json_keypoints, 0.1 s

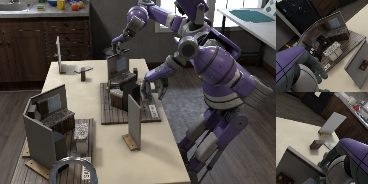R 439 -216 212, 0 -3 -100, 73 -69 2, 1, tips 15 37 124, 24 54 125, 5 53 125, -10 38 59. L 346 424 287, 0 0 -100, -99 17 0, 21, tips 15 -29 124, 24 -65 125, 6 -64 125, -10 -40 66. Base. Camera 539 1471 831, -11 -89 -44, -99 12 1
{"right": {"points": [438.9, -212.1, 332.4, 431.3, -208.7, 212.2, 446.8, -223.4, 212.7], "thumb": [15.3, 37.1, 123.8], "index": [23.6, 53.7, 124.7], "middle": [5.4, 53.3, 124.7], "ring": [-10.1, 37.8, 58.6]}, "left": {"points": [345.1, 423.9, 406.7, 325.4, 427.2, 286.6, 365.9, 420.2, 286.8], "thumb": [15.4, -28.6, 124.5], "index": [23.7, -64.9, 125.4], "middle": [6.1, -64.4, 125.4], "ring": [-9.9, -39.8, 66.1]}, "base": [0.0, 0.0, 0.000]}

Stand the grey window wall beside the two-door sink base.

{"right": {"points": [439.0, -212.0, 328.4, 431.9, -209.1, 208.2, 446.2, -223.0, 208.7], "thumb": [17.2, 58.6, 114.8], "index": [21.1, 42.7, 119.8], "middle": [5.1, 42.5, 118.8], "ring": [-10.1, 37.7, 58.6]}, "left": {"points": [345.0, 423.9, 406.8, 325.3, 427.1, 286.7, 365.8, 420.2, 286.9], "thumb": [15.3, -28.7, 124.5], "index": [23.6, -64.9, 125.3], "middle": [6.0, -64.5, 125.3], "ring": [-9.9, -39.8, 66.2]}}
